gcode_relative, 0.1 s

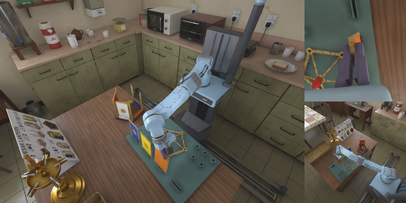R 781 265 177, 10 49 -87, 99 -9 7, 4. Base. Camera 1033 474 843, -48 -54 -69, -73 69 -3

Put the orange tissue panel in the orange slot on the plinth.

G91 G1 X-3.2 Y-2.2 Z7.8 A0.0 B-0.1 C-0.5 S1.1
